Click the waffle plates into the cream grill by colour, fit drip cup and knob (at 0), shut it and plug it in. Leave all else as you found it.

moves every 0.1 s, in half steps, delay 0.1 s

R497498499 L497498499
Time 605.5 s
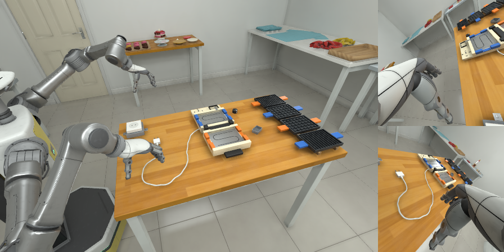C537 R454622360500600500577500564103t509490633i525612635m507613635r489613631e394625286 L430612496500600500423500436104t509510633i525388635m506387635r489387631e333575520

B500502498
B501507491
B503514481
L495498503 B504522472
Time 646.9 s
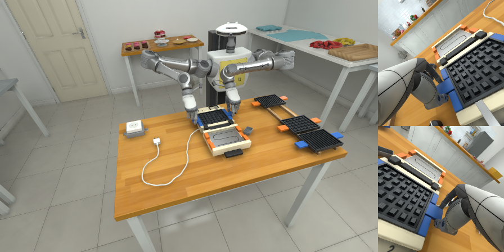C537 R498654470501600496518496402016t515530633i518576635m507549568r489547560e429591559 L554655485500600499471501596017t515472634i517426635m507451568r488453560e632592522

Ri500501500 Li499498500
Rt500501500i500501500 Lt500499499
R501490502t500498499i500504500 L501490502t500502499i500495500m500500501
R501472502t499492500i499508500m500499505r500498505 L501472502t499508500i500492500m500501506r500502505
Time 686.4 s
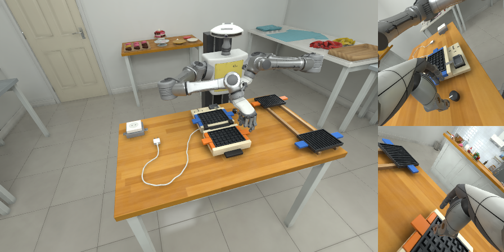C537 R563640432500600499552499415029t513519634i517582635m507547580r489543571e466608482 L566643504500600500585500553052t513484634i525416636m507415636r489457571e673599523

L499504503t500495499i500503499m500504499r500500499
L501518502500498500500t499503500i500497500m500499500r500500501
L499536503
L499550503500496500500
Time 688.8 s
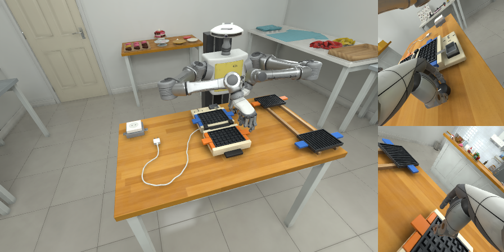C537 R563640432500600499552499415029t513519634i517582635m507547580r489543571e466608482 L565661504500600500584500554023t515469633i526429635m506430635r489456563e673608521

L499476503t502474491r500499498
L501458502t502474491r500498499
L501442502500498500500t502474491
L501430502t502474491
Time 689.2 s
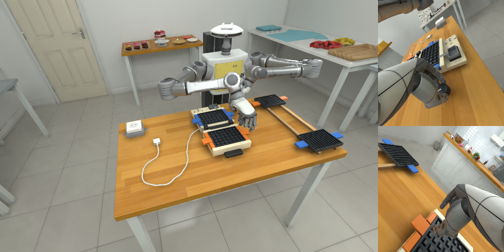C537 R563640432500600499552499415029t513519634i517582635m507547580r489543571e466608482 L565655504500600500584500555023t515469633i526429635m506430635r489454560e672605521

L501426502t502474491
L501434502t502474491
L499446503t502474491
L499464503t502474491
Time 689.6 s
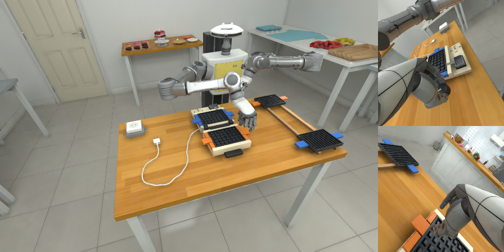C537 R563640432500600499552499415029t513519634i517582635m507547580r489543571e466608482 L565641504500600500583500555023t515469633i526429635m506430635r489453560e672597523

L501482502t502474491
L501494502t502475491
Lt501475491
Lt501475491
Lt501474491 B501498498
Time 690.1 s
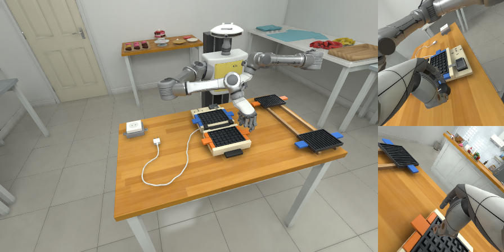C537 R563640432500600499552499415029t513519634i517582635m507547580r489543571e466608482 L565638504500600500583500555023t515469633i526429635m506430635r489453560e672595523

Lt501474491 B504490493
Lt501474491 B508478484
Lt501475491 B512465475
Lt501475491 B516455467
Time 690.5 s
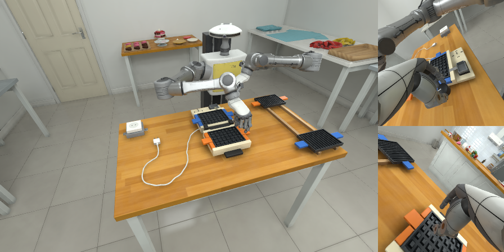C537 R553639429499600499550499413029t513519634i517582635m507547580r489543571e459608481 L558637500500600500585500553023t515469633i526429635m506430635r489453560e666595518

Lt501475491m500512495 B518447461
Lt501474491 B520442457
Lt501474491 B521439455
Lt501475491 B521439454
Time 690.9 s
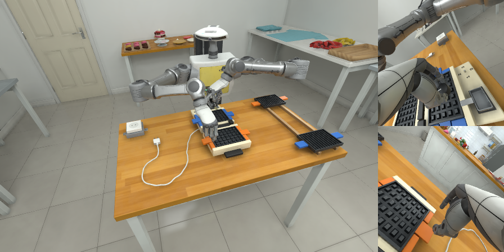C537 R512640417500600499539499408029t513519634i517582635m507547580r489543571e428608480 L524638487500600500591500542023t515469633i526429635m506430635r489453560e637595494

Lt501475491 B519441456
Lt501475491 B518447460
Lt501475491 B516455467
Lt501475491 B512466474
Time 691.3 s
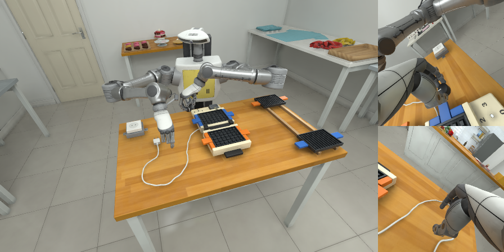C537 R467640410500600499528499404029t513519634i517582635m507547580r489543571e391608483 L488638478501600500595499531023t515469633i526429635m506430635r489453560e601595470

Lt501475491 B508477483
Lt501475491
Lt501475491
Lt501475491
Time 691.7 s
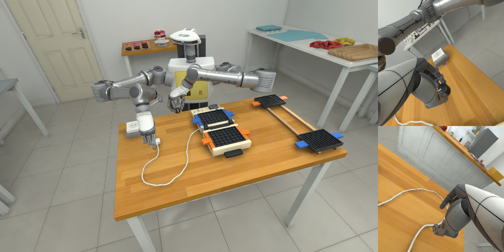C537 R452640409500600499524499403029t513519634i517582635m507547580r489543571e375608486 L476638476501600500596499527023t515469633i526429635m506430635r489453560e584595462

Lt501475491
Lt501475491
Lt501475491i497515495
Lt501475491
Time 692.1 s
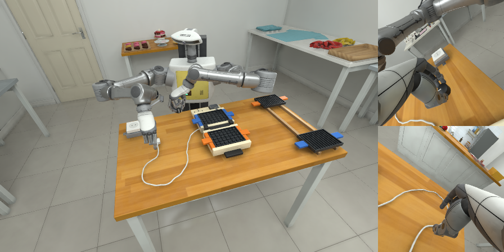C537 R453640409500600499524499403029t513519634i517582635m507547580r489543571e376608486 L477638477500600500596500527023t515469633i526429635m506430635r489453560e585595462

Lt501475491
Lt501475491i498515495
Lt501474491
Lt501474491
L502498503500496500500t501474491
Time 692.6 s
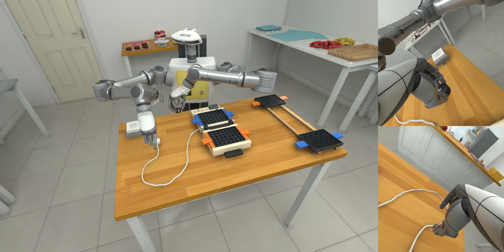C537 R453640409500600499524499403029t513519634i517582635m507547580r489543571e376608486 L477638477500600500596500527023t515469633i525429635m506430635r489453560e584595462

L506498506500488500500t501475491
L510500508500478500500t501475491
L511500510500470500500t500474491
L513500511500464500500t500474491
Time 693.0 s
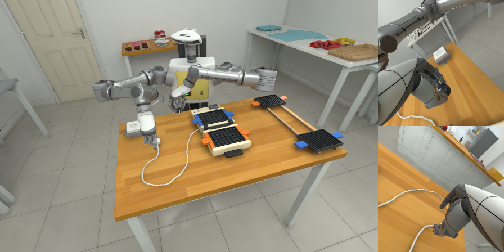C537 R453640409500600499524499403029t513519634i517582635m507547580r489543571e376608486 L478638477500600500594500535023t515469633i525429635m506430635r489453560e585592463

L514500512500460500500t500474491
L514500512497460499500t500475491
L513500513499462498500t500475491
L513500513500462500500t500475491
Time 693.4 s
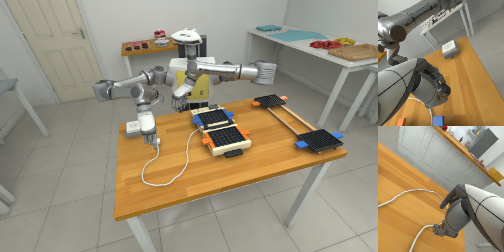C537 R453640409500600499524499403029t513519634i517582635m507547580r489543571e376608486 L480638479500600500581500559023t515469633i525429635m506430635r489453560e583585464

L513500513500462500500t500474491
L513500513499462498500t500474491
L513500513499462498500t500475491
L513498511500460500500t500475491
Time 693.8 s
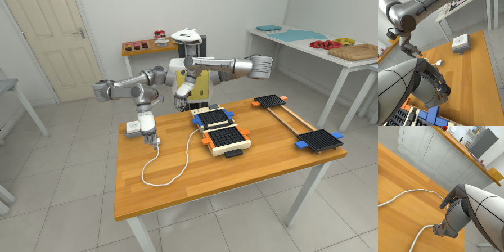C537 R453640409500600499524499403029t513519634i517582635m507547580r489543571e376608486 L483638481500600500564500577023t515469633i525429635m506430635r489453560e577578465

L514500512500462500500t500475491
L514500512499462498500t500475491
L513500513499462498500t500475491
L513500513500460500500t500474491
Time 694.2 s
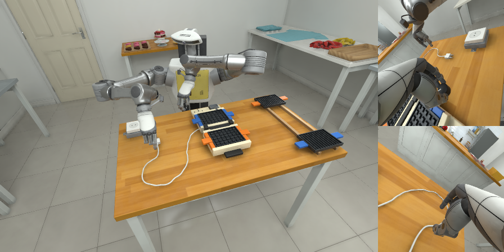C537 R453640409500600499524499403029t513519634i517582635m507547580r489543571e376608486 L485639483500600500540500592023t515469633i525429635m506430635r489453560e570573467

L513500513500462500500t500474491
L514500512499462498500t500475491
L514502512499462498500t500475491e465482507
L513500513500462500500t500475491e467472515
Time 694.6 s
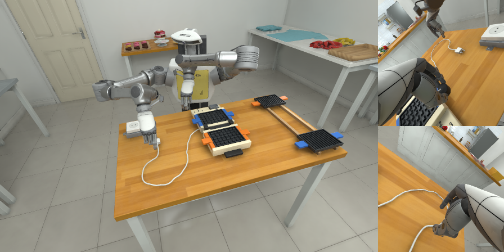C537 R453640409500600499524499403029t513519634i517582635m507547580r489543571e376608486 L488639486500600500512500599023t515469633i525429635m506430635r489453560e561569468

L513500513500462500500t500475491e470460525
L513500511500462500500t500475491e471466522
L513500511502462499500t499475491e472466524
L514500512502462499500t499475491e474464527
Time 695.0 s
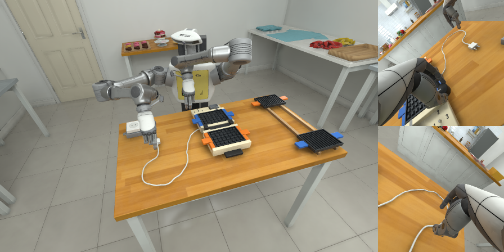C537 R453640409500600499524499403029t513519634i517582635m507547580r489543571e376608486 L491640488500600500480500598023t515469633i525429635m506430635r489453560e555561472

L514500512500462500500t499475491e476476519
L514500512500462500500t499475491e479492508
L514500512500462500500t499475491e480496505
L514500512500462500500t499475491e482480520
